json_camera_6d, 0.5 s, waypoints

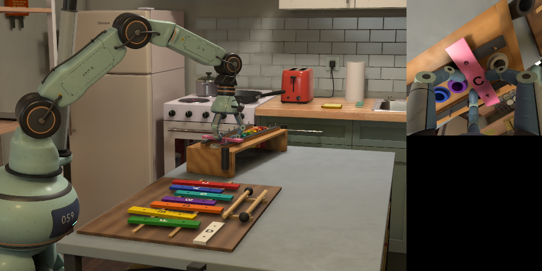R 67 15 1988, -5 99 10, -100 -5 -3, 37, tips 0 -25 132, 25 15 133, -22 11 133. Base. Camera 483, -1 -98 -19
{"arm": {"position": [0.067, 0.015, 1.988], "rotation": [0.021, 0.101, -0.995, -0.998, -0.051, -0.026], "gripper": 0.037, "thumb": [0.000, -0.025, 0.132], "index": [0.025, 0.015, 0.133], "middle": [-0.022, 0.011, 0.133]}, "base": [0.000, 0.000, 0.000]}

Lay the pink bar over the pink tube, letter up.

{"arm": {"position": [0.067, 0.014, 1.988], "rotation": [0.021, 0.101, -0.995, -0.998, -0.050, -0.026], "gripper": 0.048, "thumb": [0.000, -0.032, 0.133], "index": [0.029, 0.017, 0.134], "middle": [-0.029, 0.016, 0.134]}, "base": [0.000, 0.000, 0.000]}
